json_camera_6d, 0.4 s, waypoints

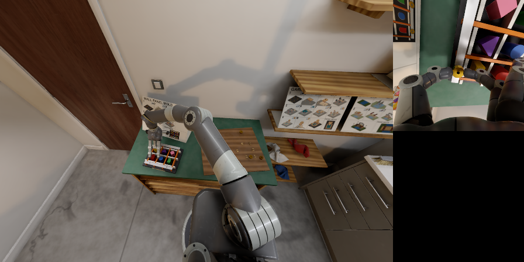R -292 99 1027, 0 65 76, -10 75 -65, 21, tips 0 -24 157, 30 121 161, 0 20 158, -30 126 156. Base. Camera 1791, 0 -61 -79
{"arm": {"position": [-0.292, 0.099, 1.027], "rotation": [0.995, 0.077, -0.066, -0.101, 0.752, -0.651], "gripper": 0.021, "thumb": [0.000, -0.024, 0.157], "index": [0.030, 0.121, 0.161], "middle": [0.000, 0.020, 0.158], "ring": [-0.030, 0.126, 0.156]}, "base": [0.000, 0.000, 0.000]}

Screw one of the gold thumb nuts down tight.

{"arm": {"position": [-0.294, 0.099, 1.027], "rotation": [0.651, 0.600, -0.466, -0.758, 0.478, -0.443], "gripper": 0.006, "thumb": [0.000, -0.010, 0.151], "index": [0.030, 0.121, 0.161], "middle": [0.000, 0.000, 0.148], "ring": [-0.030, 0.126, 0.156]}, "base": [0.000, 0.000, 0.000]}
